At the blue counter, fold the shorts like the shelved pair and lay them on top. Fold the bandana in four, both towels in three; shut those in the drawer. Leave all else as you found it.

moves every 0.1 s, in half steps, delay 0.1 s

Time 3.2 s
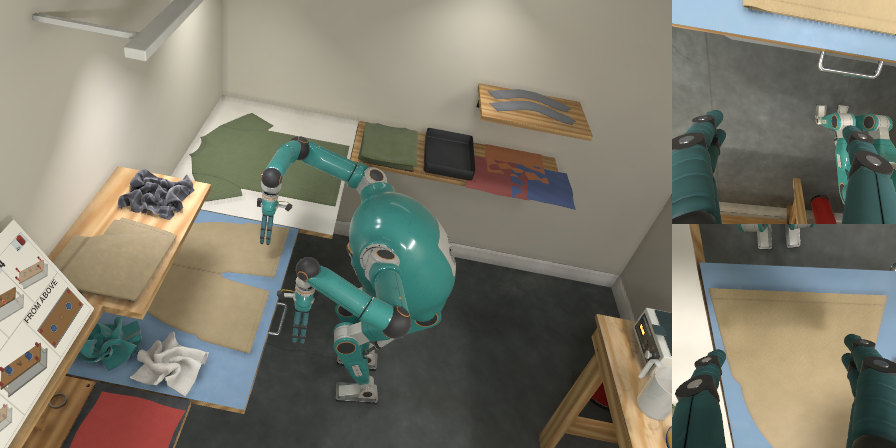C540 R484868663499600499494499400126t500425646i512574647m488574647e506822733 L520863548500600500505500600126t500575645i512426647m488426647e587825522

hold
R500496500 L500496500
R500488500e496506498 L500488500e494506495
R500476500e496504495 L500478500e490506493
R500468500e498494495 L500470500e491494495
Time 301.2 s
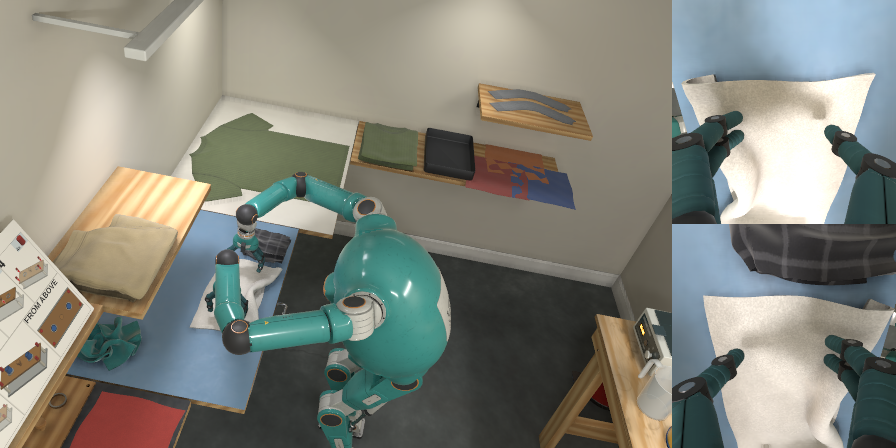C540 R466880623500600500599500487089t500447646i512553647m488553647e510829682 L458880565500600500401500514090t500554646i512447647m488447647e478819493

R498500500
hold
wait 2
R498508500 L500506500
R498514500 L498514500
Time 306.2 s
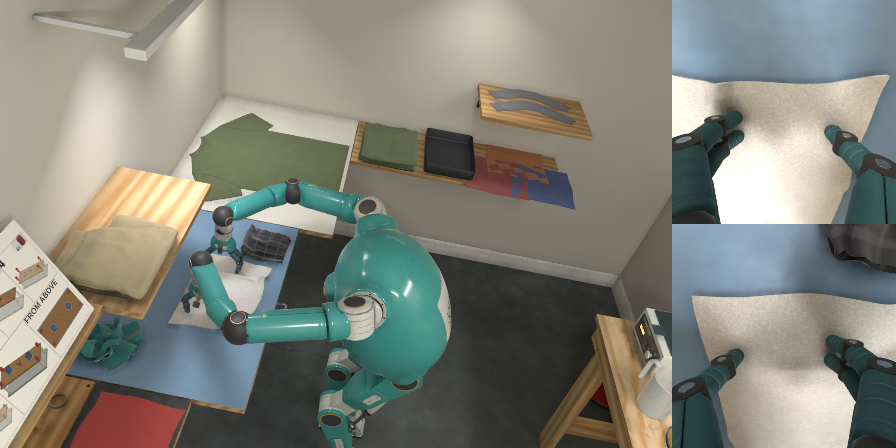C540 R447886626500600500599500486090t500446646i512553647m488553647e504831673 L439887567501600500401501514090t500554645i512447646m488447646e476823504

hold
Rt500498499
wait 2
R502504502t500499500 L502504500
R504502501 L506504499
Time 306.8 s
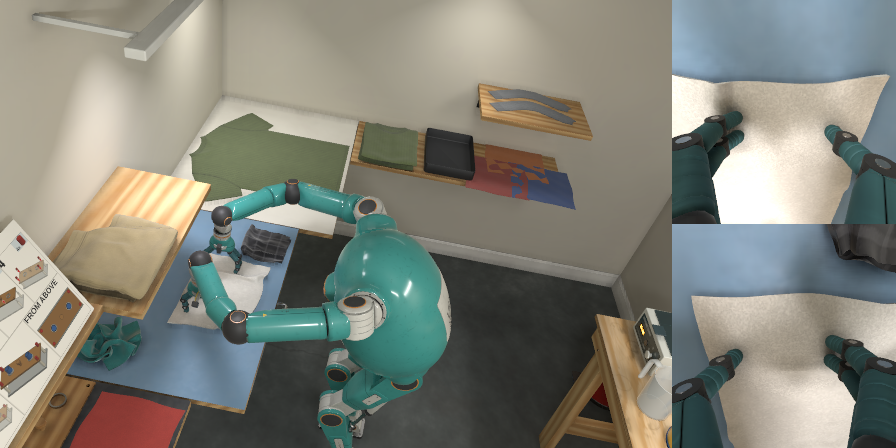C540 R446886626500600500599500486091t500445645i512553646m488553646e504831673 L438887568501600500401501514090t500554645i512447646m488447646e476823504

R508504501 L510504497m500500501
R512504500 L514504496t500499500
R518502499t500501500m500501500 L519504495
R522504499 L523504495
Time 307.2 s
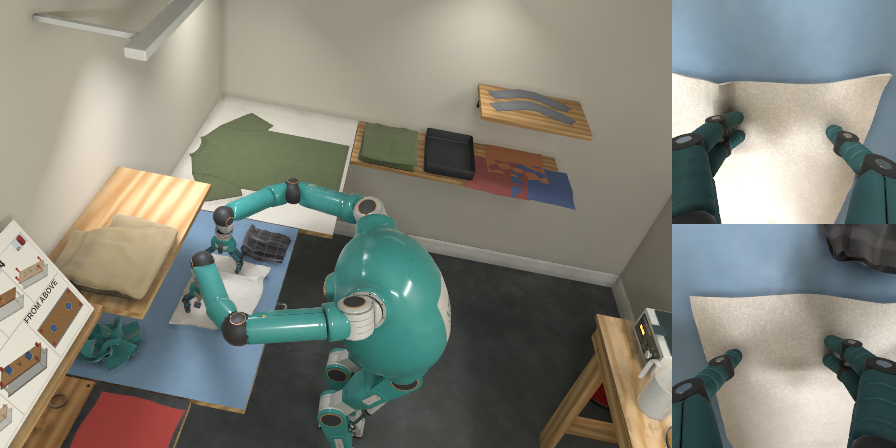C540 R448886626500600500599500486090t500444645i512552647m488552647e505831674 L440887567501600500401501514090t500556645i512448647m488448647e476823503

R522504499i500501500 L525504494t500498500i500499500
R522502499t500502500m500502500 L525504494m500498500
R522504497 L525504494
R522504497i500502500m500502500 L527504492i500498501
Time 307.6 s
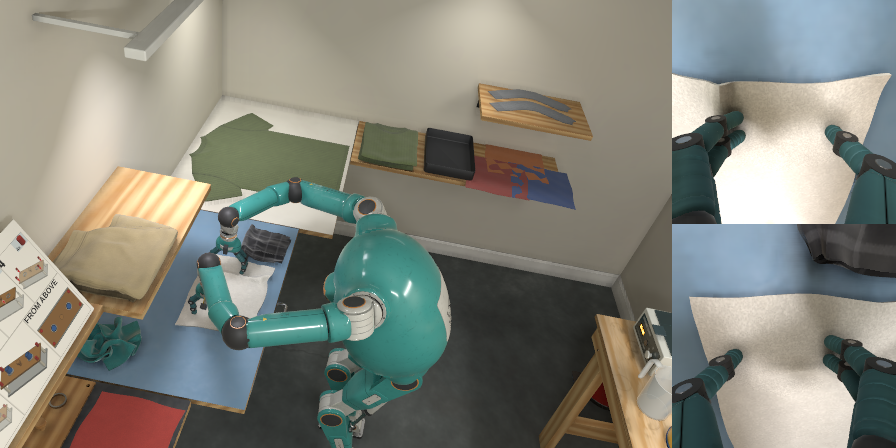C540 R453886625500600500599500486090t500445645i512552646m488552647e507831677 L446887566501600500401501514089t500554645i512448647m488448647e477823499

R522502499t500501501m500502500 L525504492m500497500
R520504499t500501501 L521504495
R516504500i500502500 L518504497t500499501i500499500
R512504500 L514504496
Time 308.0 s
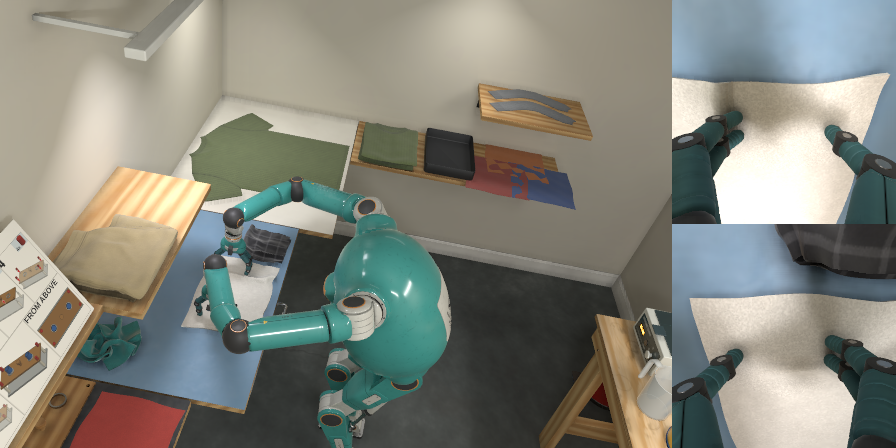C540 R456886625500600500599500486090t500445646i512552647m488553647e508832678 L450887565501600500401501514090t500554645i512447647m488447647e477823496

L508504497m500499499
Rt500502500 Li500499499
Lt500496500i500500499m500501500
Lt500492500i500503500m500504501
R502502500t500505500i500496500m500496500 L502502500t500492500i500504501m500505501
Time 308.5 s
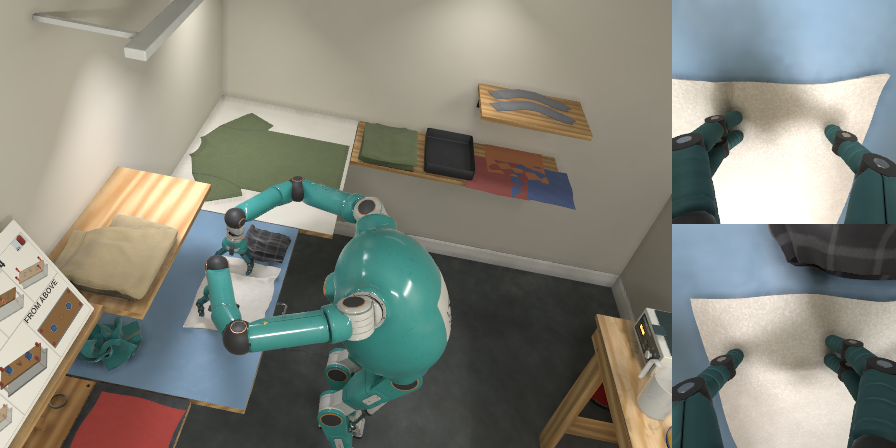C540 R457886625500600500599500486090t500446646i512553647m488553647e508832679 L451887565500600500401501514090t500553646i512447647m488447646e477823495

R502490500t500512500i500488500m500488500 L502490500t500488500i500509501m500509501
R502476500i500488500m500488500 L500478502t500485499i500511500m500512500
R510468499500506500500t500508500i500488500m500488500 L498468510500506500500t500487499i500510500m500511500
R520468497500512500500t500504500i500488500m500488500 L496468517500512500500t500490498i500509499m500510499
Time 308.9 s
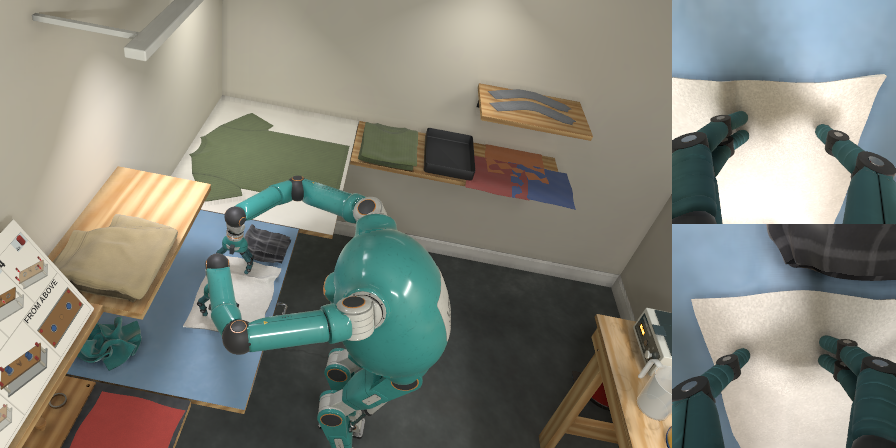C540 R458884625500600500599500486072t500455646i512544647m488544647e508831679 L452884565501600500401501514070t500541646i512455647m488455647e477822495

R521478495500520500500t500503500i500488500m500488500 L495478523500518502500t500500501i500502499m500502499
R514490498500516500500t500505500i500495500m500495500 L496492515498514502500t500497501i500508500m500508500
Rt500511500i500495500m500495500 Lt500496501i500505500m500505500
R500502500t500504500 L500500500i500505500
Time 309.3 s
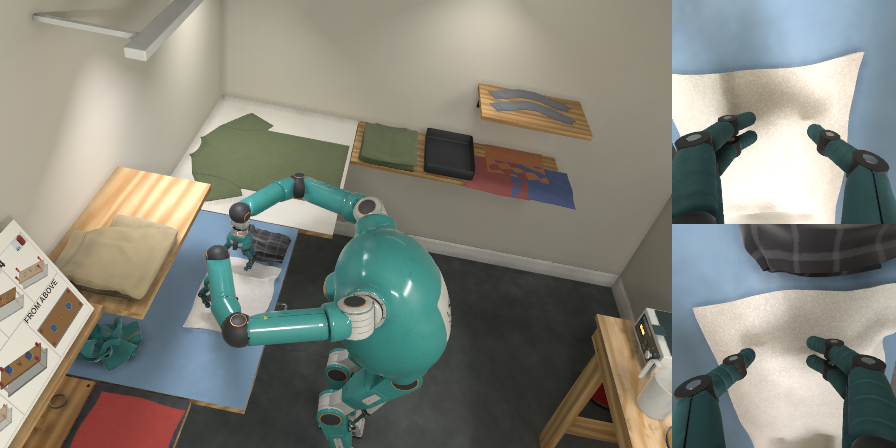C540 R461879624500600500597500475055t500460646i512532647m488532647e509829681 L451880568500600499403500524055t500535646i512462646m488463646e476820499

R500500500i500498500m500498500 L500500500i500505500m500505500
Rt500502500 Li500505500m500505500 B502500493
Rt500509498i500495499m500495499 Lt500497499i500502500m500502500 B507499477
Rt500505500i500499500m500499500 Lt500492498i500505499m500505499 B513499459
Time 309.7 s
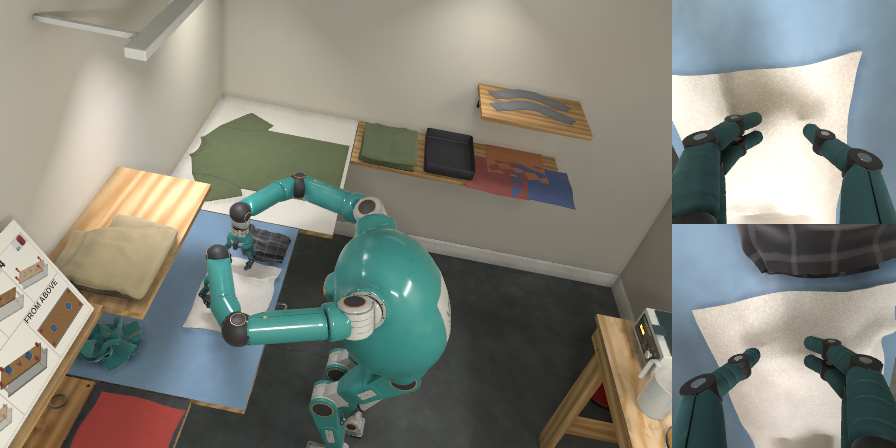C540 R462878626500600500596500473047t500466646i512530647m488530647e511829683 L450879570499600499403500526043t500530646i512469647m488470647e473820503

Rt500504499i500495499m500495499 Lt500501500i500502500m500501500 B517499448
Rt500499500i500501500m500501500 Lt500503501 B517498447
Lt500504501 B514498454
Rt500499501 B509499470
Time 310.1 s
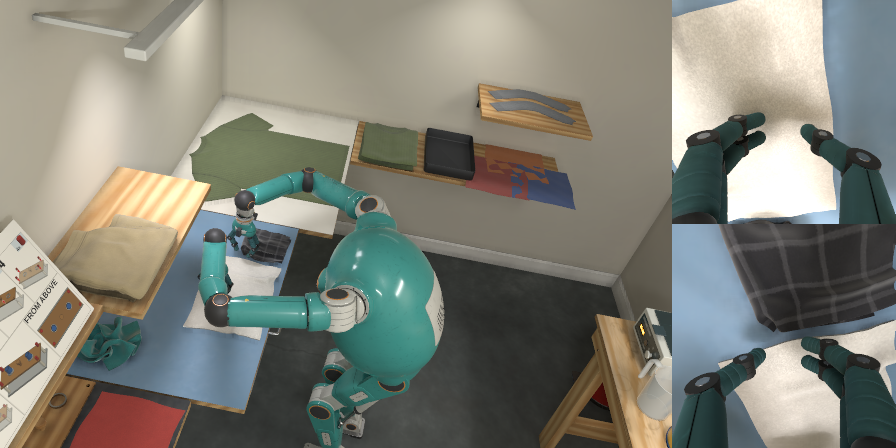C540 R464879643500600500592500460038t500471645i512526646m488527646e520829692 L445880590500600499408500538039t500528645i512472646m488472646e460820518

B503500488
hold
hold
hold
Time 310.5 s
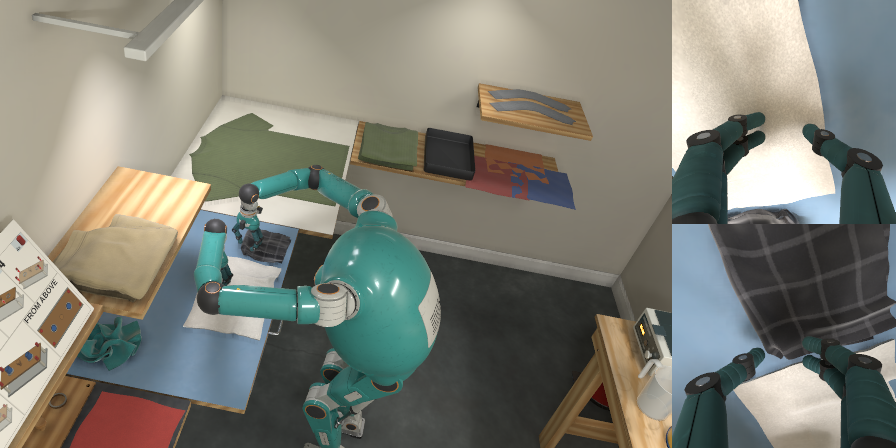C540 R466879650500600499590500456041t500470646i512528646m488528646e524829696 L444880598499600499410500543041t500529646i512471647m488472647e455820525

hold
hold
hold
R507498495500506500500 L502500506500506500500
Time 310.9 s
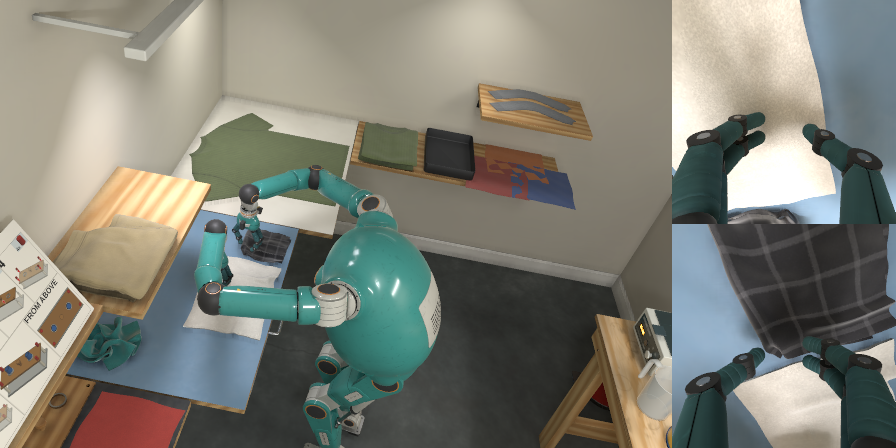C540 R466879650500600499590500456041t500470646i512528646m488528646e524829696 L444880598499600499410500543041t500529646i512471647m488472647e456820525

R514498491498514501500 L503498514499514503500
R523498487499524503500 L504498524499520503500
R528498483499530503500 L505498530499526503500
R531496480499530503500 L505498532497528503500
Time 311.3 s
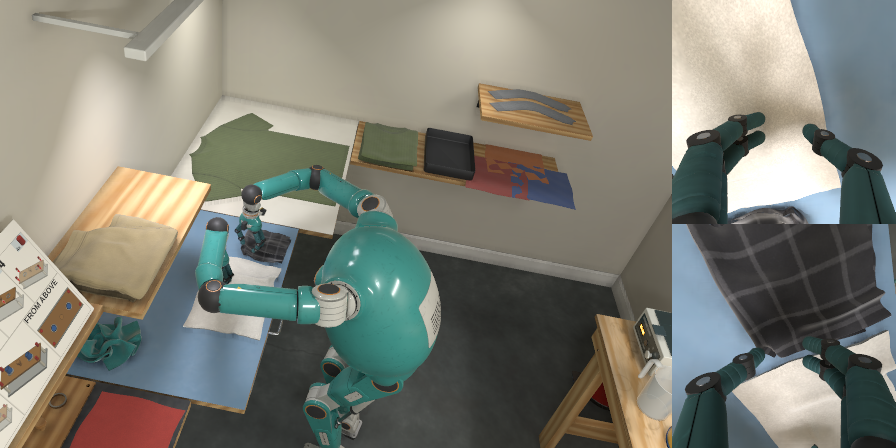C540 R469878648499600499585500447041t500470646i512528646m488528646e526830697 L445879601498600499414499551041t500529646i512471647m488472647e456820528

R531496480498530501500 L505496532497528503500
R529496481496532501500 L507496531499528503500
R529496481497532503500 L507498531499528503500
R529496481499532503500 L505498532499528504500
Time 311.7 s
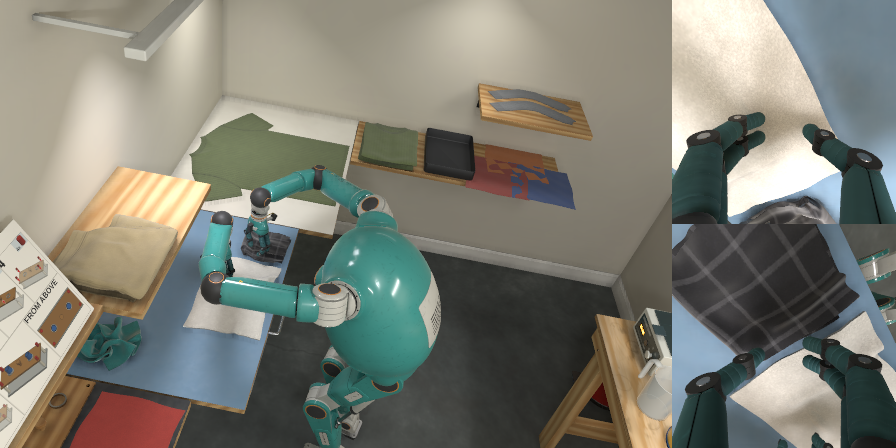C540 R476878644497600498570501428041t500470646i512528646m488528646e528831699 L446879608496600497427499569041t500529646i512471647m488472647e456819535

R527498482498532501500 L505498532499530504500
R525498480496530501500 L503498533497530503500
R521500482496530501500 L502500533496530501500
R518500485496530499500 L501500532496530499500
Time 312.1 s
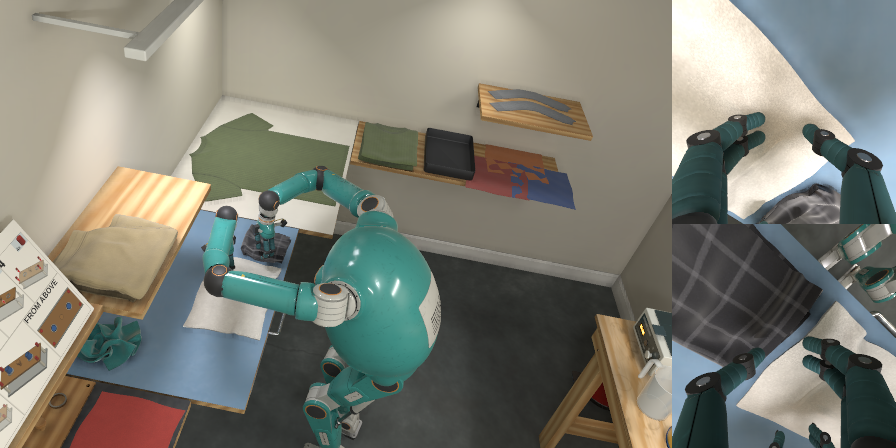C540 R482877640494600497551501414041t500470646i512528646m488528646e530832700 L447878615493600497444498583041t500529646i512471647m488472647e457818543

R514500486496528499500 L502500529496530499500
R513502484496528499500 L501500532496530499500
R512504485496528499500 L499500532496532499500
R512502485496528499500 L501500532496532499500
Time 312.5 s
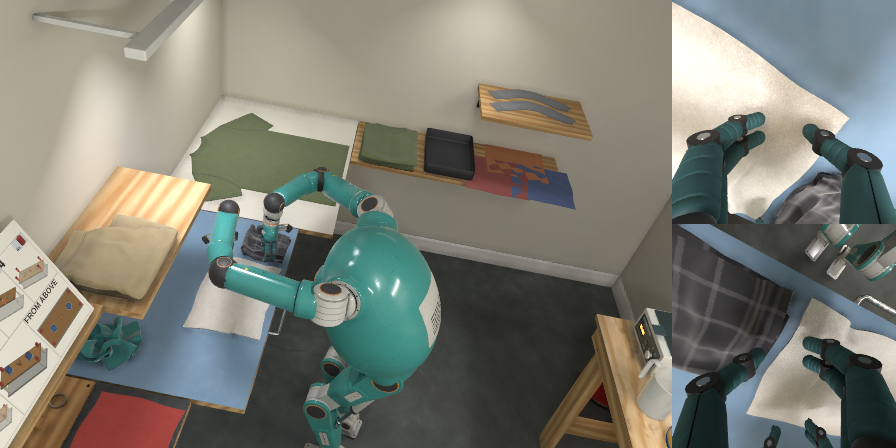C540 R485877636493600496530498405041t500470646i512528646m488528646e530833700 L447878622493600495465502594041t500529646i512471647m488472647e460818551

R512500485496528499500 L501502532496530501500
R512502485496528499500 L501502532496530501500
R512504485496528499500 L499500532496532499500
R512504485494528500500 L499500532494532500500
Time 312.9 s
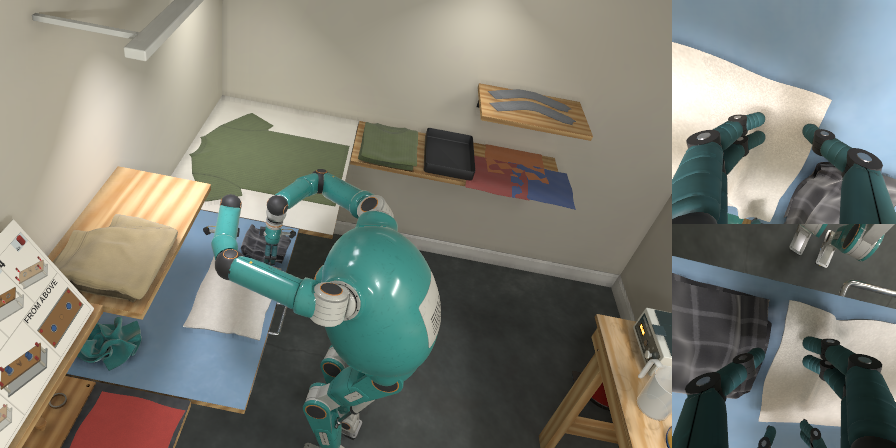C540 R488878633492599494509495401041t500470646i512528646m488528646e530835699 L447879629491599494488505599041t500529646i512471647m488472647e463817559

R512502485494528502500 L500502530494530500500
R509500488496522501500 L501500525496524499500
R505500492497516499500 L500500517498518501500
L499500509
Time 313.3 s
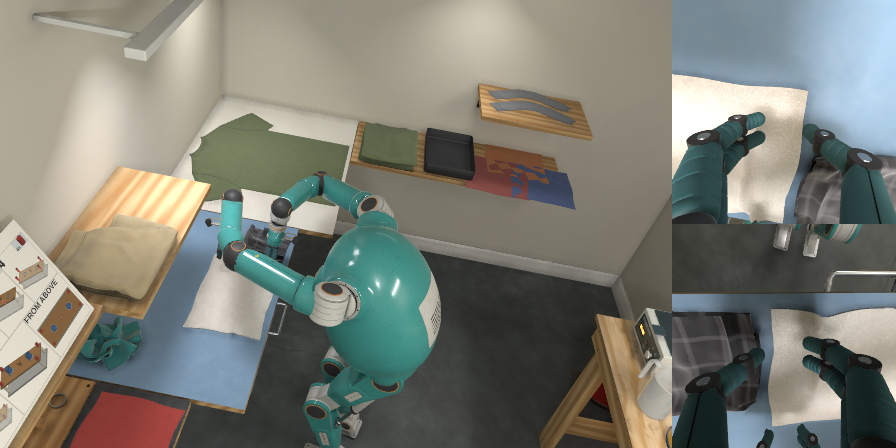C540 R490878630490599492488491401041t500470646i512528646m488528646e530838698 L447879636491599491512510599041t500529646i512471647m488472647e468817568

R501502497500502500500
hold
R500500500
R500500500 L500502500
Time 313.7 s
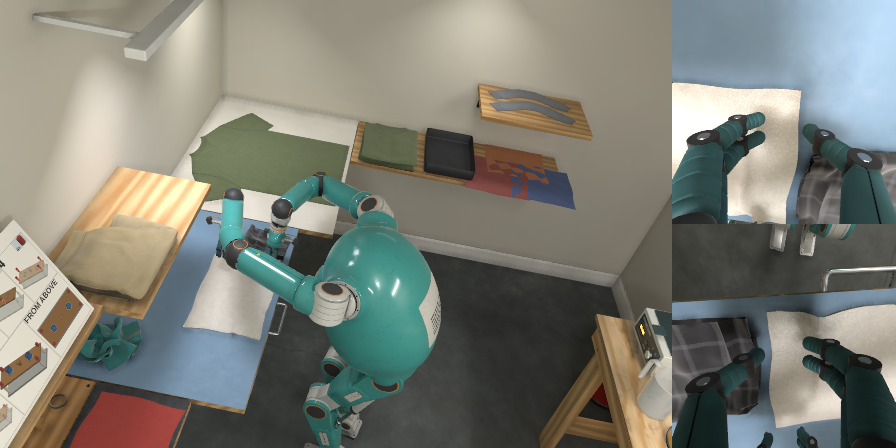C540 R490878629490599492486490402041t500470646i512528646m488528646e530838698 L447879636490599492514510599041t500529646i512471647m488472647e468817569

R499506498 L500508500
R501512496 L500514500501500497500
R502516493501500497500 L499516498
R502516493 L499516498
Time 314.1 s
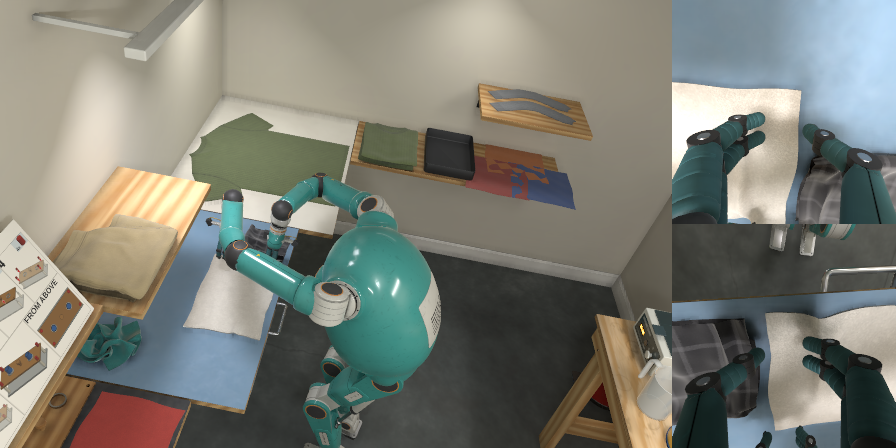C540 R490880629490599492486491401041t500470646i512528646m488528646e530839698 L447881636491599492514509599041t500529646i512471647m488472647e468818568

R500514494 L497514499
R500514494502500499500 L500514500499500498500
R500514494 L499516498501500497500
R501514496 L499516498
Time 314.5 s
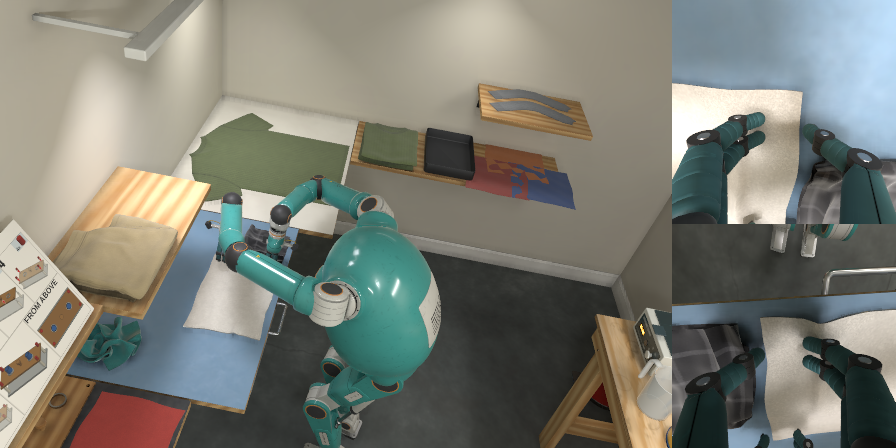C540 R490883627491599493486492401041t500470646i512528646m488528646e529840696 L447884636492599492514509599041t500529646i512471647m488472647e468819568

R501508497 L497510499
hold
R500500500
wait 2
R500502500 L500502500
R500504500 L500504500
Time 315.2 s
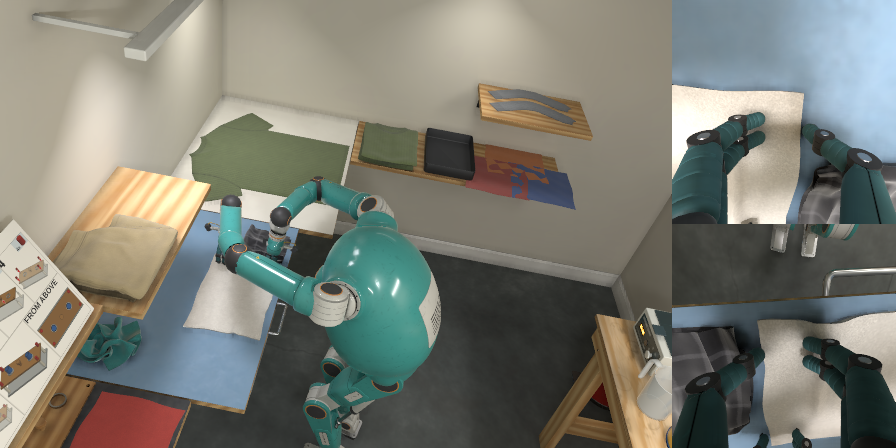C540 R490885627491599493486492401041t500470646i512528646m488528646e529842696 L446886636492599493514508599041t500529646i512471647m488472647e468821568

R499506498 L499506498
R499506498 L499506498
R500506500 L500508500
R500506500 L500508500
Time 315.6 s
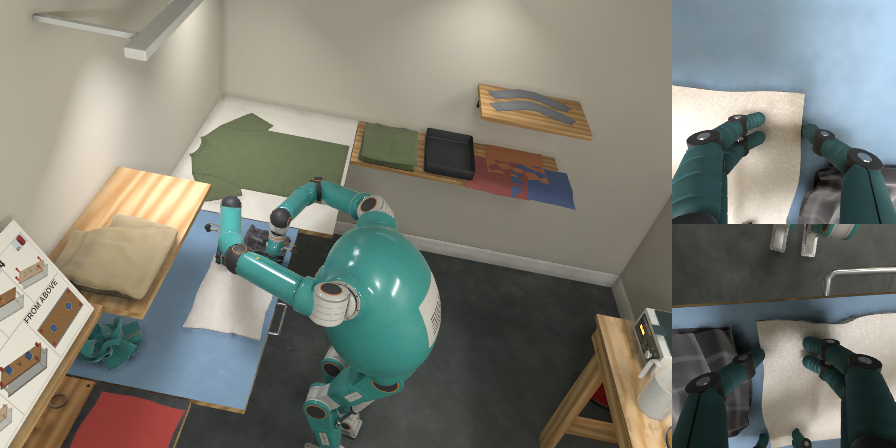C540 R490886627491599493486492401041t500470646i512528646m488528646e529842696 L446887636492599493514508599041t500529645i512471647m488472647e468821568

R500506500
R500508500
R500506500499500498500 Lt500502500
hold
Lt500502501
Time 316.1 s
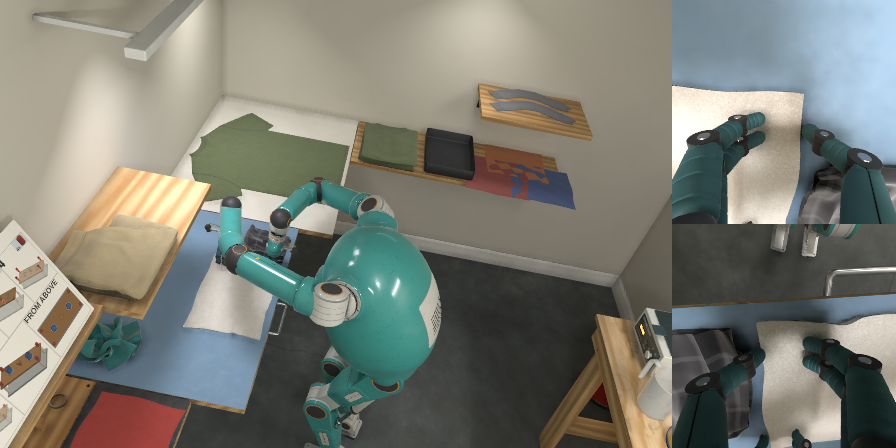C540 R490886627492599494485493401041t500471645i512528646m488528646e529842695 L446887636492599493514508599040t500529645i512471647m488471647e468821568

R500506500
Rt500504500i500497500m500497500 Lt500498501i500504500m500504500
Rt500505500i500496500m500496500 Lt500496501i500505500m500505500
Lt500496500i500505500m500505500
Rt500505500i500496500m500496500 Lt500495500i500505500m500505500
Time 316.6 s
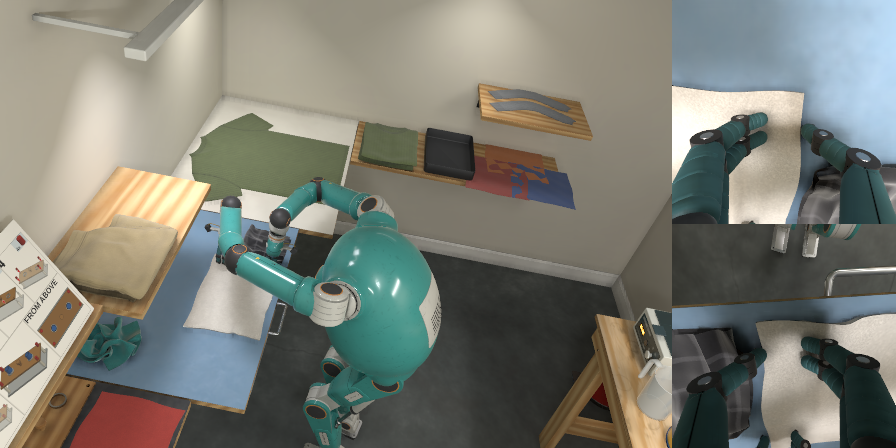C540 R490886627492599494485493401036t500473645i512526646m488526646e529842695 L446887636492599494514507599036t500527646i512475647m488475647e468821568

Rt500505500i500496500m500496500 L499508496t500495500i500505500m500505500
Lt500495500i500505500m500505500
R499504498t500504500i500496500m500496500 Lt500495500i500505500m500505500
Rt500504500i500496500m500496500 Lt500495500i500505500m500505500
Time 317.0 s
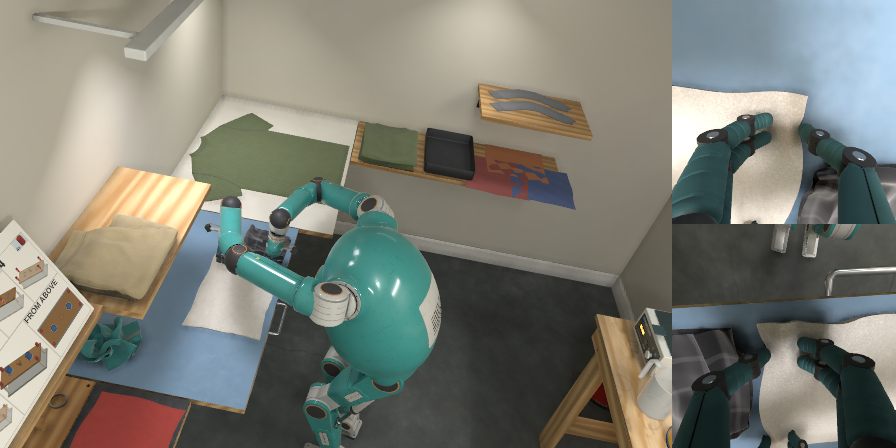C540 R490886627492599494485493401028t500477645i512522646m488522646e529842695 L446887636492599494514507599027t500524646i512480647m488479647e468821568

Rt500504500 Lt500495500i500505500m500505500
R499506498t500504500i500496500m500496500 Lt500495500i500505500m500506500
Rt500504500i500496500m500496500 L499506498t500495500i500505500m500506500
Rt500504500 Lt500495500i500505500m500506500
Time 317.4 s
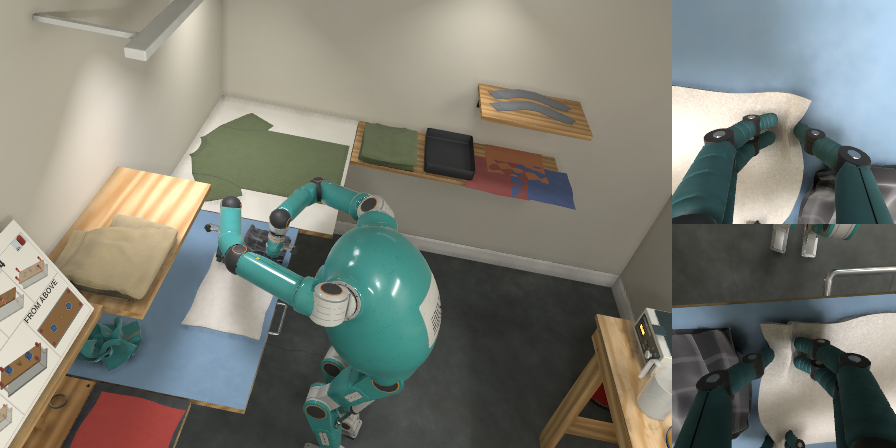C540 R490886627492599493485492401019t500482645i512518646m488517646e529842695 L446887636492599493514508599015t500518646i512487647m488485647e468821568

Rt500504500i500496500m500496500 Lt500495500i500505500m500506500
Rt500504500i500496500m500496500 L500508500t500495500i500506500m500506500
Rt500504500 Lt500495500i500506500m500506500
Rt500504500i500496500m500496500 Lt500494500i500506500m500501500
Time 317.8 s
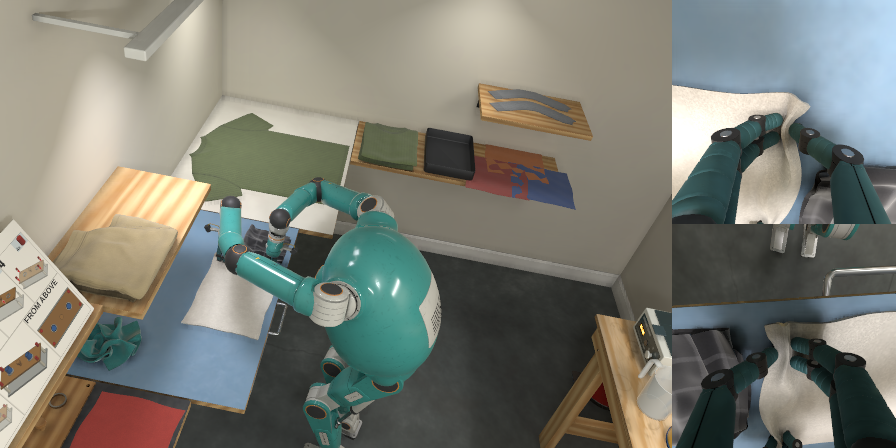C540 R490886626492599493485492401012t500485645i512515646m488513646e529843695 L446887635492599493514508599007t500513646i512491647m488488647e468821568

R501506502t500504500m500496500 L501506502t500494499i500507499
Rt500504500i500496500m500496500 Lt500493499i500507499
Rt500505500i500496500m500495500 Lt500495498i500505498m500505498
Rt500505500i500496500m500494500 Lt500490495i500509495m500510496
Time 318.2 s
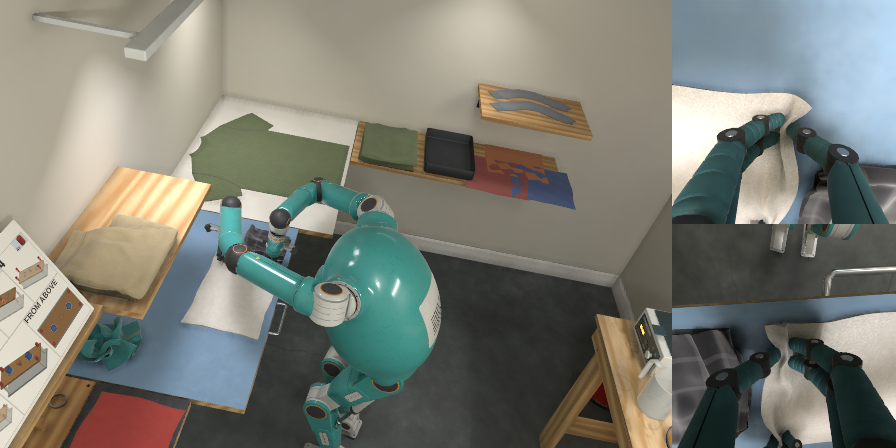C540 R490886627492599493485492401007t500488646i512513646m488511647e529843695 L446887636492599493514508599003t500511647i512493648m488488647e468821568

Rt500506500i500495500 Lt500484492i500514493m500514495
Rt500501499i500495500m500493499 Lt500483492i500515493m500514495
Ri500494500m500497499
R501506502i500493500 L498508501
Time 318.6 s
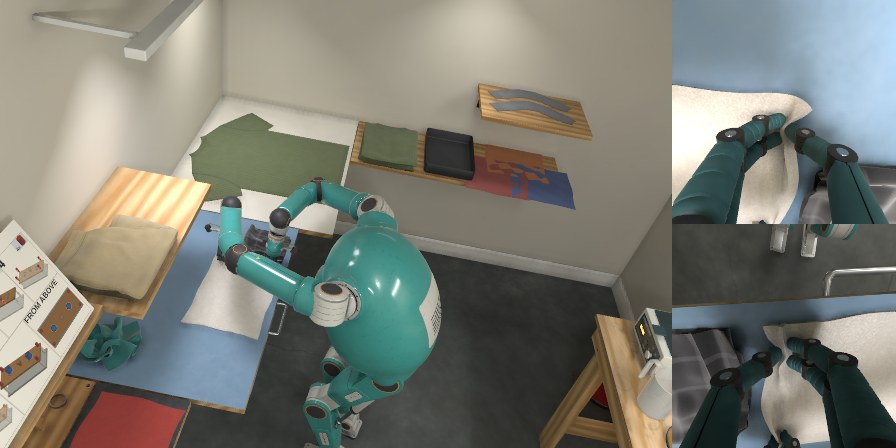C540 R490886626492599493486492401004t500488646i512510647m488509648e529842695 L446887636492599493514508599000t500509646i512494647m488492646e468821568

Rt500505499i500497499m500495498
Rt500511496i500494496m500491496 L500506500
R501508502t500516493i500490494m500487494
Rt500517491i500488494m500485493
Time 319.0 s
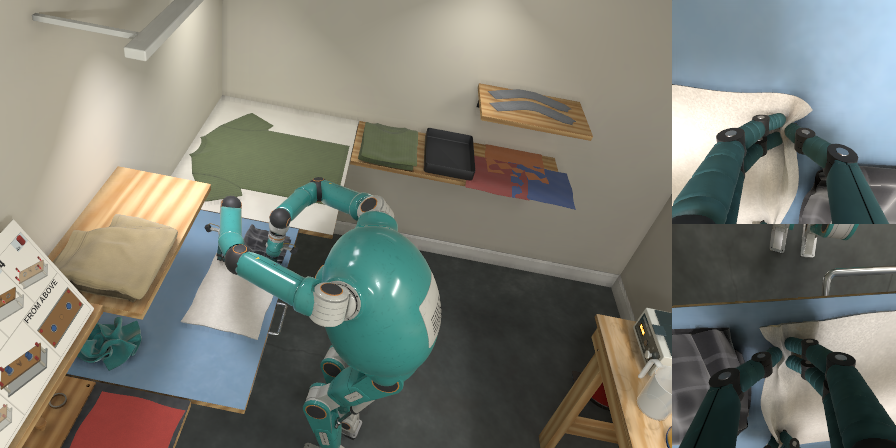C540 R490886626492599493485492401002t500490646i512508647m488509647e529842696 L446887635492599493514508599000t500509646i512494647m488493646e468821568

Rt500516492
L498508501
hold
hold
hold
R501508502 L500506500
hold
R501506502
L498508501
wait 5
L500506500
hold
hold
L498508501
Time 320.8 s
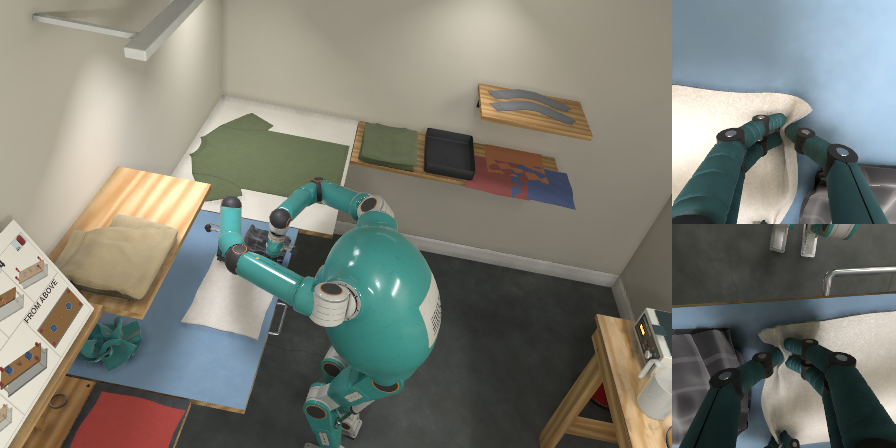C540 R490886626492599493485492401000t500491645i512508646m488508647e529843696 L446887636492599493514508599000t500509646i512494647m488493646e468821568

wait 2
R500498500502498499500 L499498498503500501500
R501490497504500501500 L499490496504502505500
R502478493508500504500m500486494 L498478490508502510500
R500466487508500505500e472466489 L499466485510500511500
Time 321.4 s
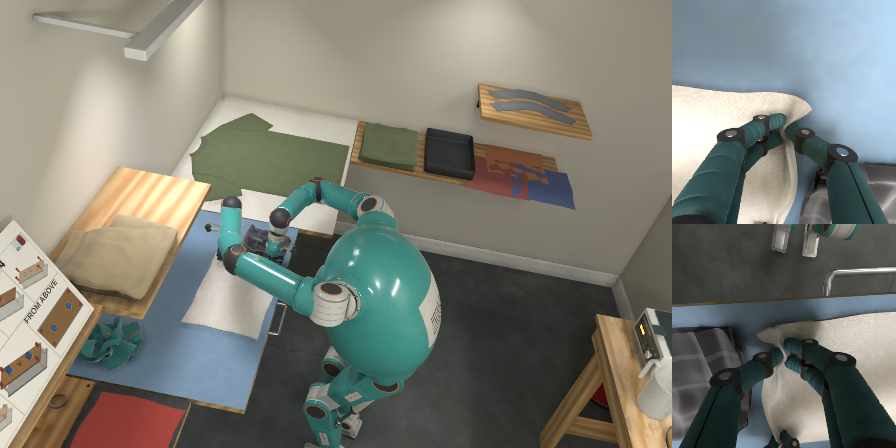C540 R490885626492599495486493401000t500491645i512508646m488507647e528842695 L446886635490599494515507599000t500509646i512494647m488493646e467821566

R499466481510500505500e462450484 L497464480512500510500
R497470475512500504500e454446474 L497470475514500510500
R496472472514500503500e452448467 L495476470514500510500
R497474469515500505500e452446462 L495476468514500508500
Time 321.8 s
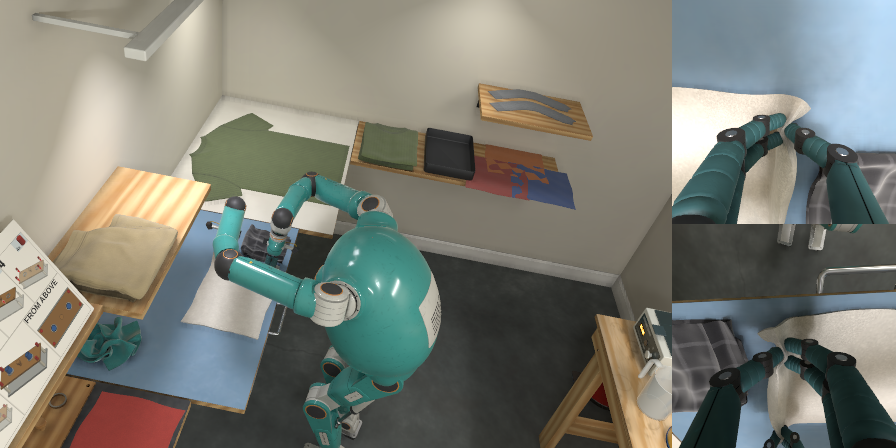C540 R490878623488599502486500401000t500491645i512508646m488507647e520833691 L445879631482598503515500599000t500509646i512494647m488493646e461817555

R497480467514498503500e455448457 L496478465513500506500
R495484463513498502500e457450452 L496482465514500503500
R494488462513500500500e459452445 L493490462513500502500
R494494460513500500500e461454440 L494496460512500498500
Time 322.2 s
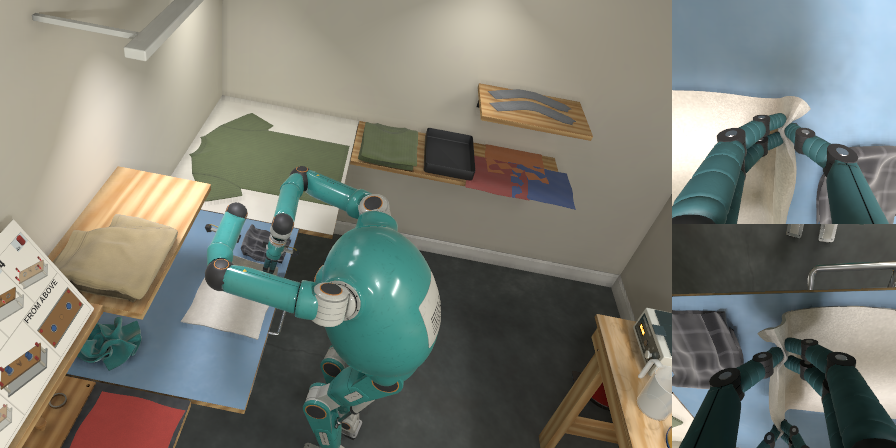C540 R489873616485598513486511402000t500491645i512507646m488507647e510821681 L444874624476596513515490598000t500509646i512495647m488493646e457814542

R496498459512500498500e465456438 L494500460512500498500
R496500459512500498500e469458439 L492500460514500497500
R494508462511500496500e473466437 L492508460511500496500
R494512462511500496500e476484441 L493514462510500492500
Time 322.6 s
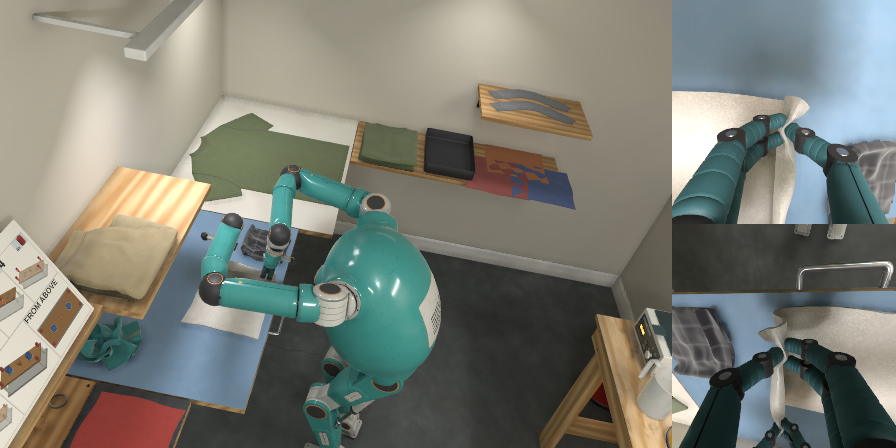C540 R488873607486596522486520403000t500491645i512507646m488507647e502812668 L443873616477595523515480597000t500509646i512495647m488494646e455816528

R495516463509500497500i500490496e480502439 L493518464510502492500
R496518465509502495500e484508444 L494518466511502494500
R496516472507502495500e488500455 L496516472509500495500
R497512480506500498500e492494467 L497512480507500495500
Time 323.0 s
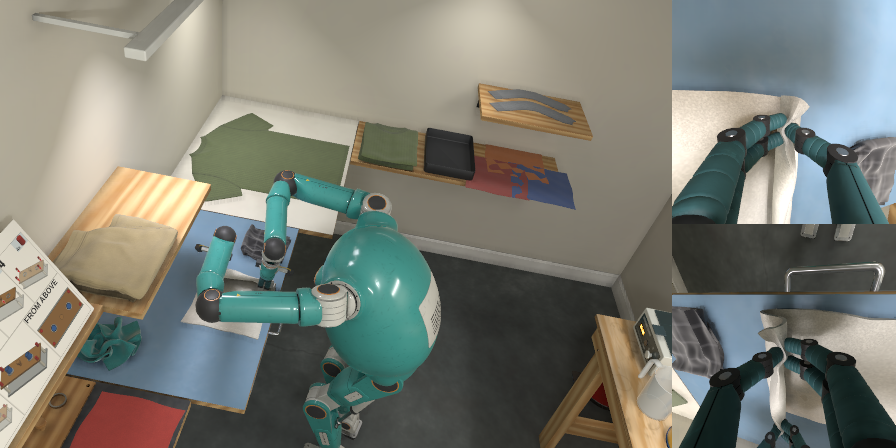C540 R487876599490595530486528405000t500491645i512507646m488507647e498810655 L442876608482594530514472595000t500509646i512495647m488494646e456819516

Re496494484
hold
hold
R500500500
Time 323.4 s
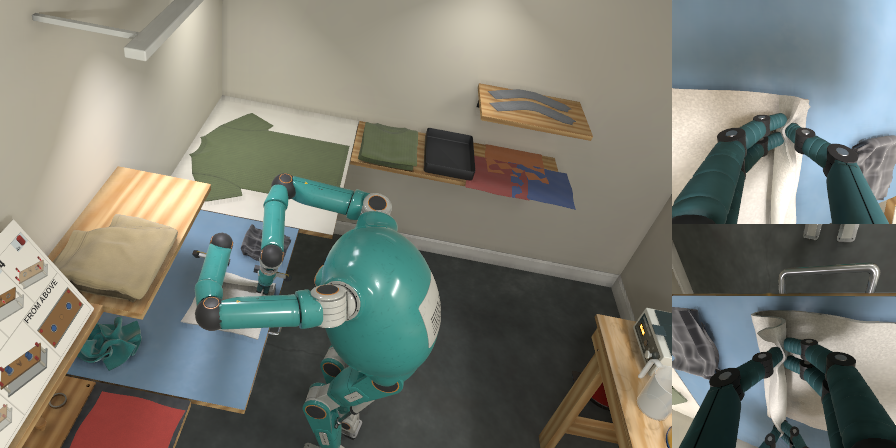C540 R486877597491594532487531406000t500491645i512507646m488507647e496809651 L442878605484593533514469594000t500509646i512495647m488494646e456820512

hold
hold
R501502496502500499500 L499502496499500498500
R499504492501500497500 L497504492
R497506486501502497500 L496508489502502495500
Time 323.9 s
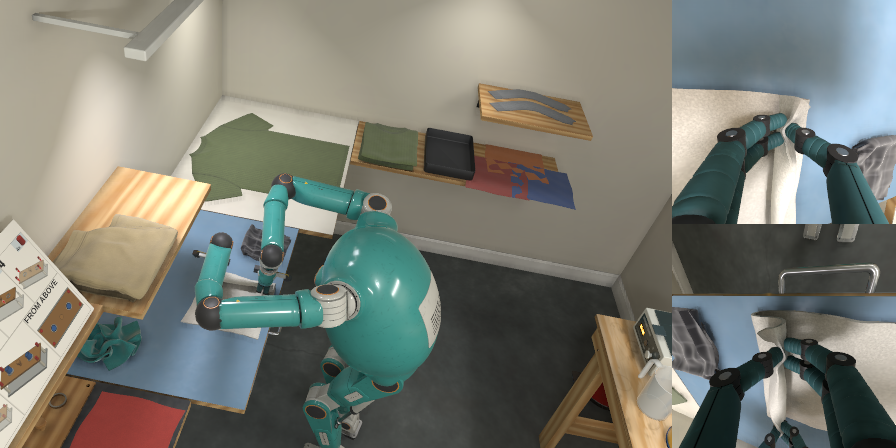C540 R486878596491594533487532406000t500491645i512507646m488507647e496810649 L442878605485593533514469594000t500509646i512495647m488494646e457820511

R498508482503502497500 L496510484504502494500
R496510478505502496500 L497510480502502495500
R496510478505500496500 L497510480502502495500
R497512480503500497500 L494512483504502492500
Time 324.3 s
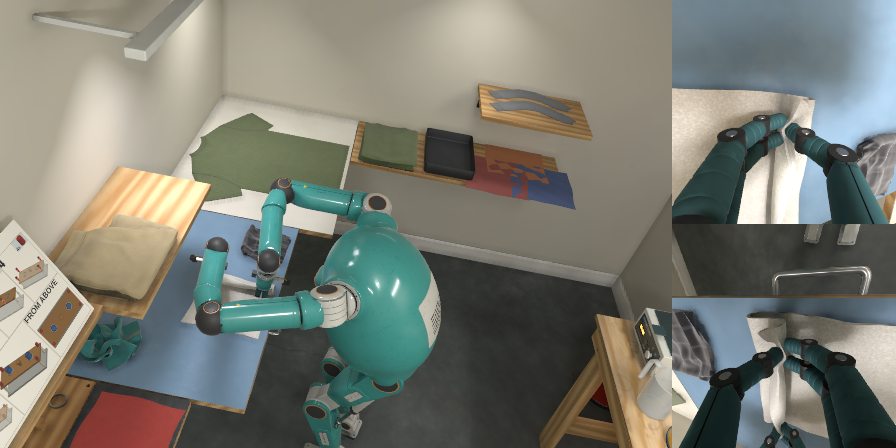C540 R485880592494593535486534407000t500491645i512507646m488507647e495811643 L441880601488593535514467593000t500509646i512495647m488494646e458821507

R498514482503502497500 L493516486504500492500
R498514484503502497500 L493514488504500494500
R500510487503500497500e500494477 L496510489503502497500
R499506492e500488483 L497506492
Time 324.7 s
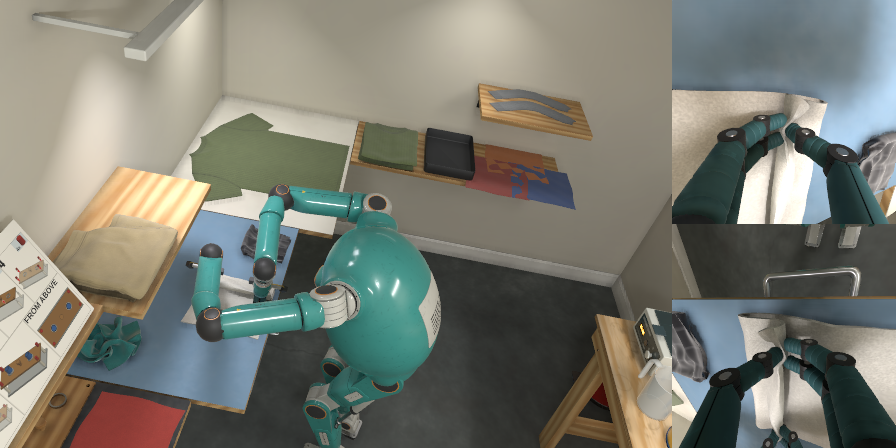C540 R485882588497593538487537408000t500491645i512507646m488507647e495812638 L440883598493592538513463592000t500509646i512495647m488494646e459823503

hold
hold
hold
R501498497t500514493m500488495 Lt500485492i500512494m500509496
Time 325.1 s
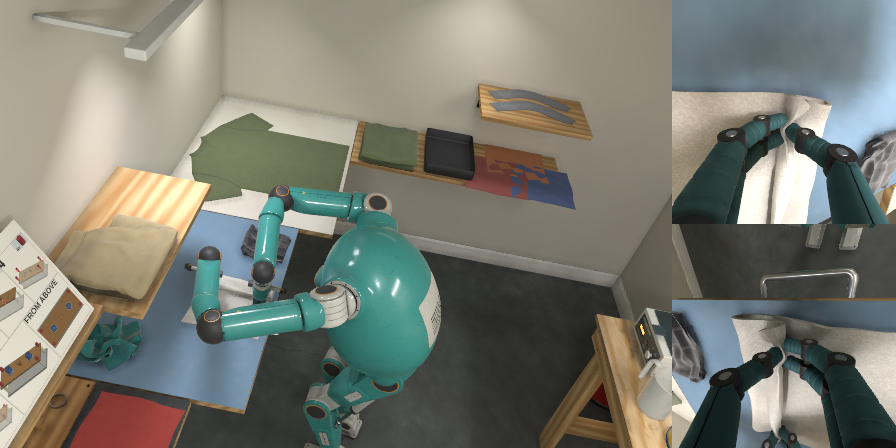C540 R485883588497592538487538408000t500491645i512507646m488507647e495812637 L440883597494592538513463592000t500509646i512495647m488494646e459823503

R501498496t500505496i500499498m500497497 L499498496t500494496i500503497m500500498
R501498496t500489500i500513501m500513500 L498498494t500510499i500486499m500486500
R501498496t500480500i500520501m500518500 L499498496t500520500i500478500m500480501
R499498496t500479501i500521501m500522500 L501498496t500522500i500478500m500478501
